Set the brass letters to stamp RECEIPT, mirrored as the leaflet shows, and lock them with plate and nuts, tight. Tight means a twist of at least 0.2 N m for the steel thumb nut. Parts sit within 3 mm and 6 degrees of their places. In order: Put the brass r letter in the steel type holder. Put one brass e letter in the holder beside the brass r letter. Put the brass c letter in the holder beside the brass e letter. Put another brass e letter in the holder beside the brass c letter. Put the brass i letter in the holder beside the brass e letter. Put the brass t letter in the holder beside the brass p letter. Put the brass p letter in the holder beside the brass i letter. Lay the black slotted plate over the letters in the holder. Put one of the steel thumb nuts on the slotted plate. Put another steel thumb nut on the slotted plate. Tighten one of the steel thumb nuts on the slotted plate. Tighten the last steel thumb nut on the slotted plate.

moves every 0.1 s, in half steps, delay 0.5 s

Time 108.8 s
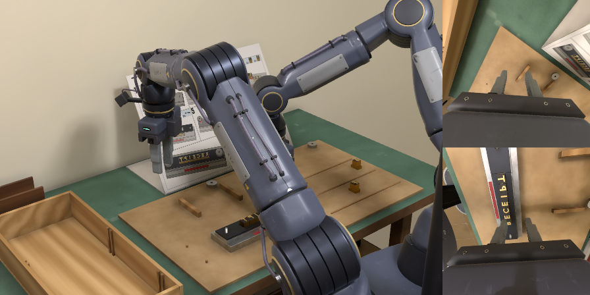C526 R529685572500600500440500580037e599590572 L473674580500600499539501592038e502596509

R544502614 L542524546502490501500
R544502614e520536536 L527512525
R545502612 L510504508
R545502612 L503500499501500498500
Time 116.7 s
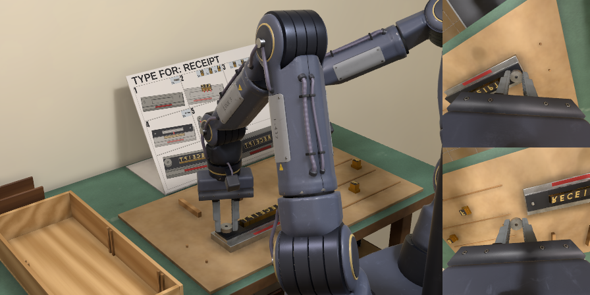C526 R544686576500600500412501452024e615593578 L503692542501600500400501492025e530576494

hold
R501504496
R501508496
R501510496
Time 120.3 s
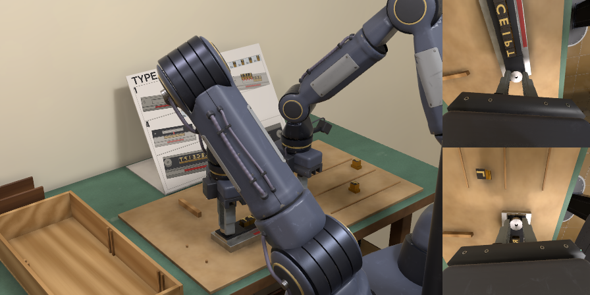C526 R542692571500600500553500415024e592577547 L504692542500600500515500401025e492585480

L499500497500520500500
hold
hold
hold
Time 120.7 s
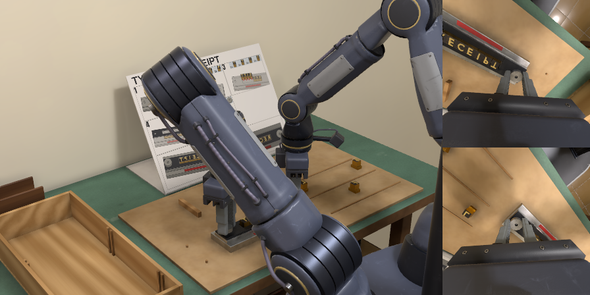C526 R542692570500600500480500402024e588577540 L504692542500600500443500418025e487589479

R500498500500494500500 L501498498500494500500
R500498500500466500500 L501500498500466500500
R503500499500434500500 L503500499500434500500
R503500499499406502500 L503498499499406502500
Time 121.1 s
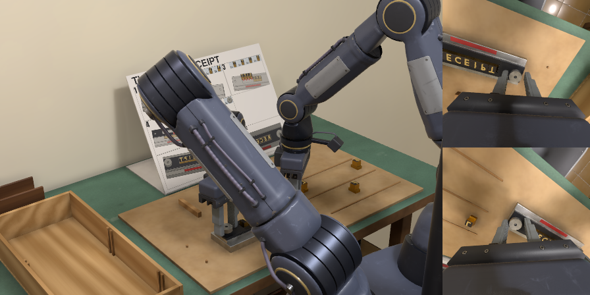C526 R542692570500600500472500404033e586577538 L503692541500600500436500424034e486589479

R503498499499388502500 L503498499499388502500
R503498499500382500500 L502498501500382500500
R501498498500380500500 L500498500500380500500
R501500498500382500500 L501498498500382500500
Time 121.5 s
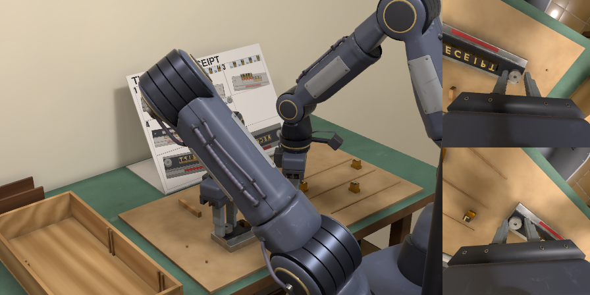C526 R541692570500600500496500400033e588577541 L503692541501600500456500410034e487588479

R503500499500382500500 L503498499500382500500
R503498499500384500500 L503500499499382502500
R500498500500380500500 L501500498499380502500
R500498500500380500500 L501498498500380500500
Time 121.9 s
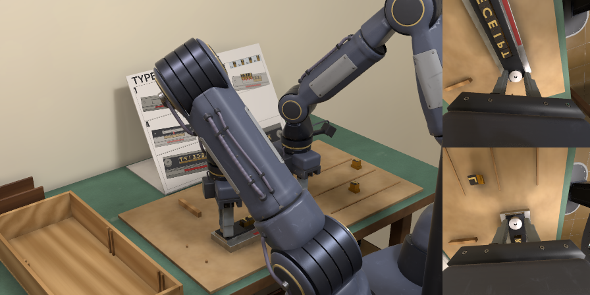C526 R542692570500600500574500432033e593578548 L503692541500600500540500408034e493584481

R503500499500382500500 L501498498500382500500
R503500499500382500500 L502498501500380500500
R503500499500382500500 L503498499500380500500
R501498498500380500500 L501498498500380500500
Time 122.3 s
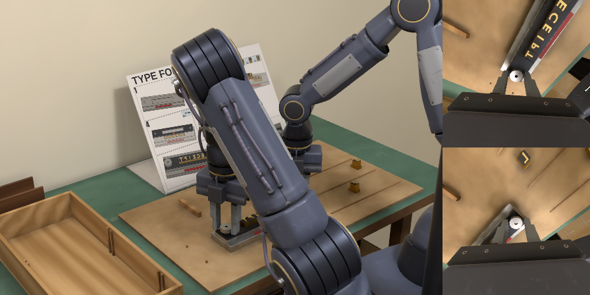C526 R542692570500600500597500525033e597579555 L503692541500600500599500483034e500581483

R501498498500380500500 L501500498500380500500
R501498498500380500500 L503500499500380500500
R501500498500380500500 L503498499500382500500
R501500498500380500500 L501498498500382500500
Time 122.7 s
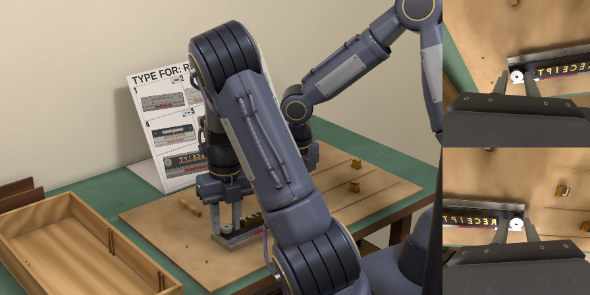C526 R542692570500600500542500591033e600582561 L503692541500600500575500566034e506579485

R501500498500380500500 L501500498500380500500
R501498498500380500500e515522534 L501500498499380502500
R503498499500382500500 L501498498499382502500e532498517
R503500499500384500500 L502498501500384500500
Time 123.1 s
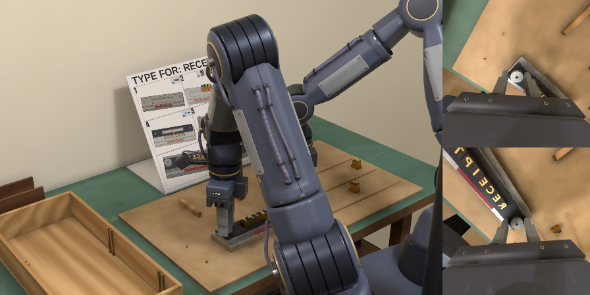C526 R542692570500600500466500594033e603585567 L503692541500600500507500600034e513577487

R501500498500382500500 L501498498500382500500
R501498498500396500500 L501500498500396500500
R501498498499416502480 L501500498500416500480
R501500498499452502500 L501498498500454500500
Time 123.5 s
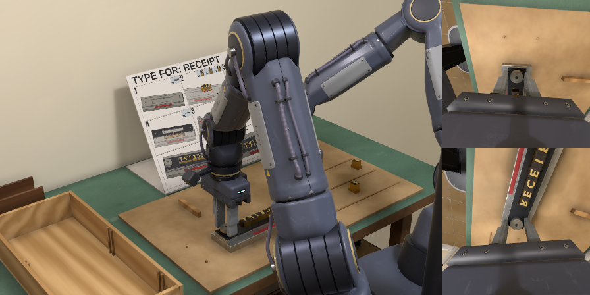C526 R542692570500600500406500533033e606589573 L503692541500600500427500568034e521576490

L501498498500486500500
hold
hold
hold
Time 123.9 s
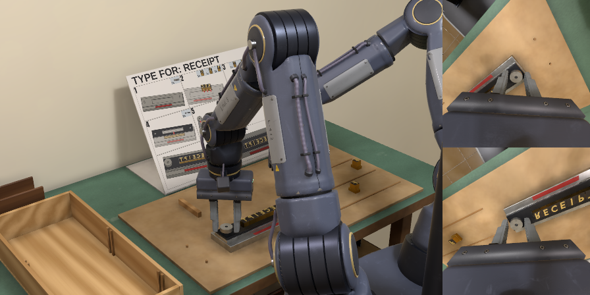C526 R542692570500600500409500458033e609593578 L503692541501600500400501498034e528576494

hold
hold
R501498498500534500500 L501498498502534501500
R501498498500570500500 L501500498502570501500
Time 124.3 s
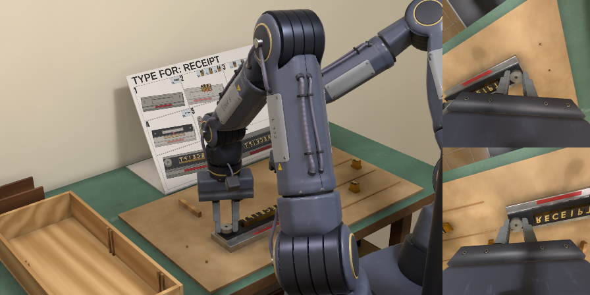C526 R542692570500600500412500452024e609594579 L503692541501600500400501491025e529576494

R501498498501594498500 L501500498500594500500
R501498498501608498500 L501500498500608500500
R501498498500618500500 L501500498500618500500
R503498499500620500500 L501500498500618500500
R503498499501618498500 L501500498500618500500
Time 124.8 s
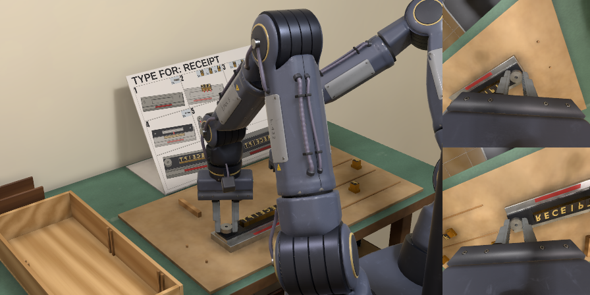C526 R542692570500600500403500476024e608592577 L503692541500600500401500517024e526576493

R503498499501620498500e487486478 L501500496500620500500
R503498497500618500500 L501500496501618498500
R503498497500620500500 L501500496501620498500
R503498497498616499500 L501500496500616500500
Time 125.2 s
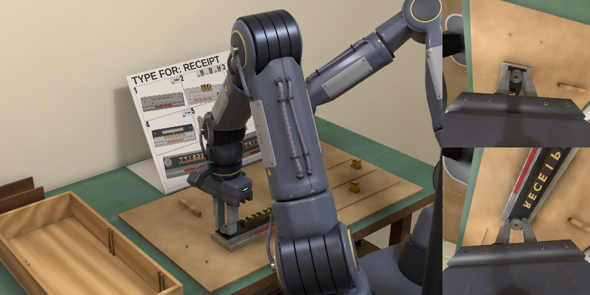C526 R541692570499600500417500556024e605587571 L503692542500600500447500585024e518576490

R504498495498620499500 L501500496500620500500
R504498495498620499500 L501500496500620500500
R504498495498622499500 L502500494500620500500
R504498495498620499500 L500500494500620500500
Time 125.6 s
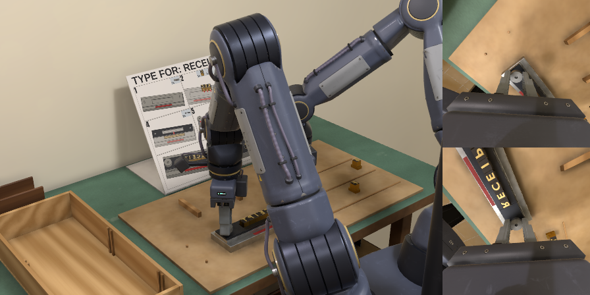C526 R541692570500600500491500600024e603584566 L503692542500600500533500595024e510578486

R502498494498620499500 L500500494500620500500
R502498494498616499500 L500500494498616499500
R502498494498618499500 L500500496498618499500
R502498494500618500500 L500500496500616500500
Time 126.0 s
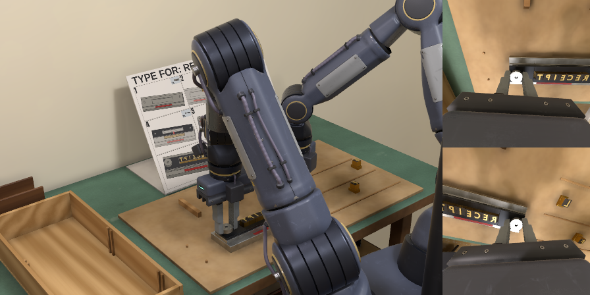C526 R541692571500600500572500569024e599581559 L503692542500600500594500534024e504580484

R500498494500618500500 L500500496500616500500
R500498494500618500500e480496473 L498500495500618500500
R500498494500618500500 L498500495500618500500
R500498496499618502500 L500500496499620502500
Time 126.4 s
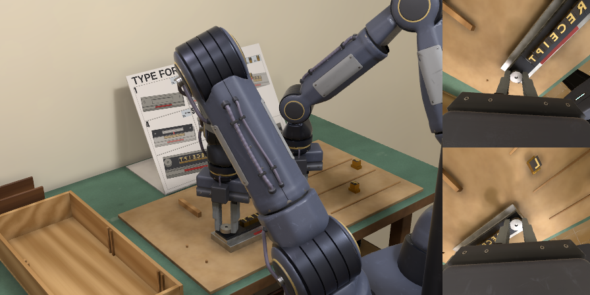C526 R542692571500600500599500487024e595579553 L504692542500600501585500447024e498582482

R500498496499616502500 L499500497499618502500
R500498496500602500500 L499500497500602500500
R499498497500582500510 L499500497500580500510
R499498497500548500509 L499500497500546500509
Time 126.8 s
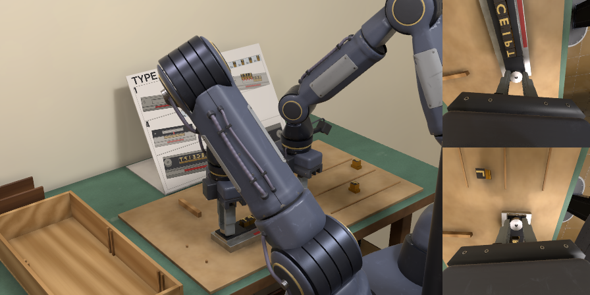C526 R542692570500600500553500415024e591577546 L504692542501600500514500401024e492585480

L499500497500518500500e488508498
hold
hold
R501500498
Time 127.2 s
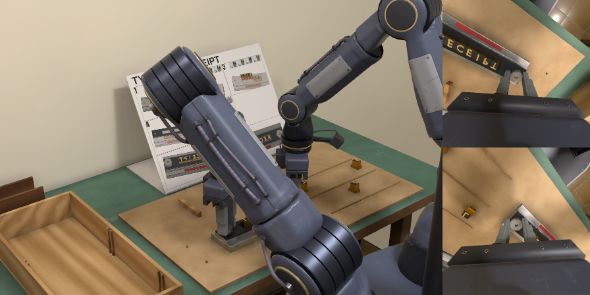C526 R542692570500600500479500402024e587577539 L504692542500600500442500419024e487589479

R501500498500494500500 L503498499500494500500
R503500499500466500500 L503498499500466500500
R503498499500434500500 L503498499500432500500
R503498499500406500500 L503498499500406500500
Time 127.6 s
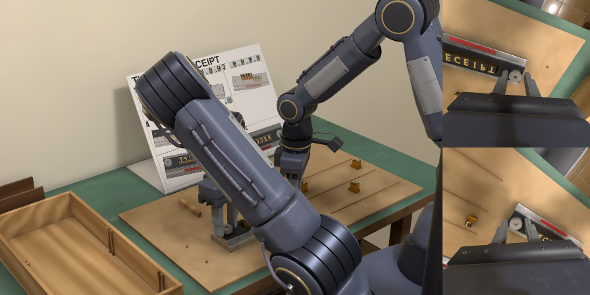C526 R542692570500600500472500404033e586577538 L503692541500600500435500424033e485590479

R502498501500388500500 L502498501499390502500
R502500501500382500500 L500498500499382502500
R503500499499380502500 L502498501500380500500
R501498498499382502500 L501498498500380500500
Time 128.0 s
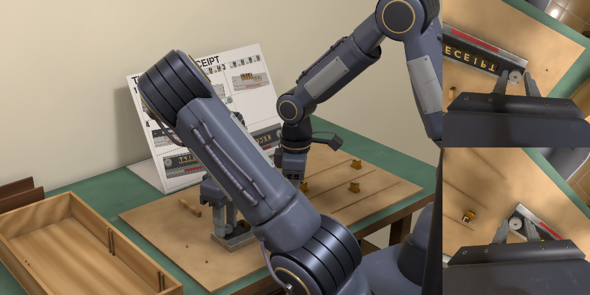C526 R542692570500600500497500400033e587577540 L503692541501600500457500410033e487588479

R501498498500380500500 L501498498500378500500
R503498499500380500500 L503500499500380500500
R503498499500382500500 L503500499500384500500
R503500499500380500500 L501498498499380502500
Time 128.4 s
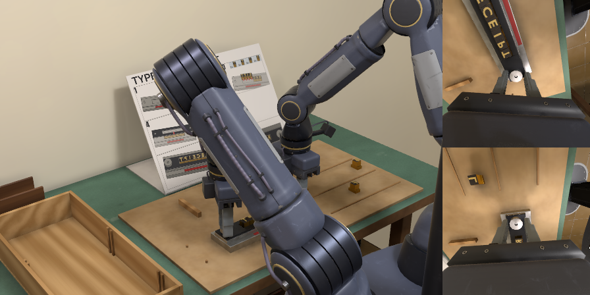C526 R542692570500600500573500432033e592578548 L503692542500600500539500408033e493585481

R501500498500382500500 L501498498499380502500
R501498498500382500500 L503498499500382500500
R501498498500382500500 L503498499500384500500
R503500499500382500500 L501498498500382500500
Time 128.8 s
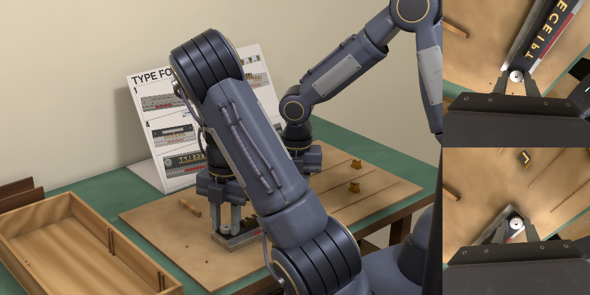C526 R542692570500600500599500514033e597579555 L503692542500600500596500473033e499581483

R502500501500384500500 L501500498500382500500
R501498498500384500500 L501500498500382500500
R501498498500380500500 L501498498500380500500
R501500498500380500500 L503498499500382500500
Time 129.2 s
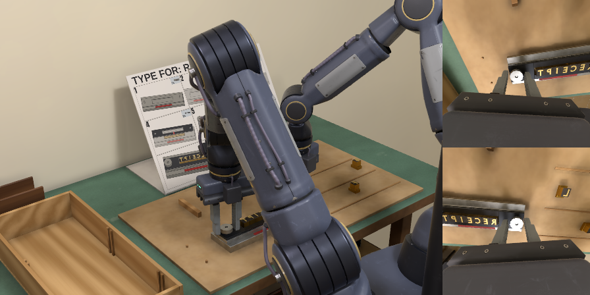C526 R542692570500600500551500586033e600582561 L503692541500600500581500558033e506579485

R501500498500382500500 L502498501499382502500
R501498498500382500500 L500498500499382502500
R503498499500382500500 L501500498500382500500
R501500498499382502500 L501500498500382500500e531500514
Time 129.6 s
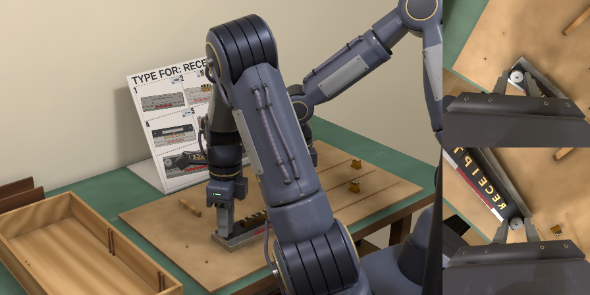C526 R542692570500600500465500594033e603585567 L503692541500600500506500600033e513577487

R501500498500386500500 L501498498500386500500
R501498498502396501500 L501498498500396500500
R501498498502414501480e510520525 L501498498499416502480
R501500498500450500500 L501500498499452502500
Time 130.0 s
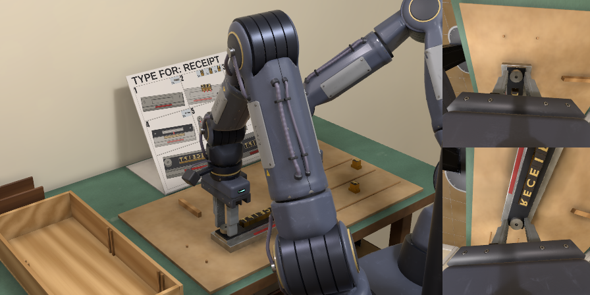C526 R542692570501600500405501532033e606588572 L503692542500600499426501567033e521576491

L501500498500484500500
hold
hold
hold
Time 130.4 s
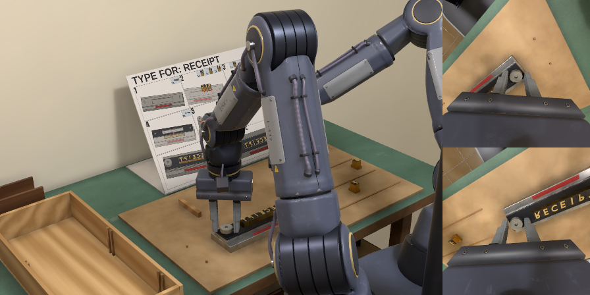C526 R542692570500600501409500458033e608593578 L503692541500600499400500498033e528576494

hold
hold
R501498498500534500500 L501498498500534500500
R501498498500570500500 L501498498500570500500
R501498498500594500500 L501500496502596501500
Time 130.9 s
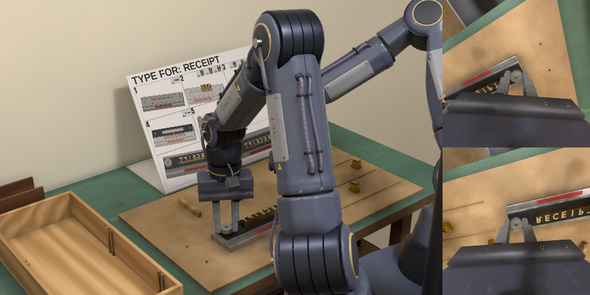C526 R542692570500600500412500452024e608594579 L503692542500600500400500491024e529576494

R501498498500612500500 L501500496502612501500
R501498498500616500500 L501500496500616500500
R501498498500620500500 L501500496500618500500
R501498498500620500500 L501500496500618500500
R501498498500618500500 L501500496498618499500
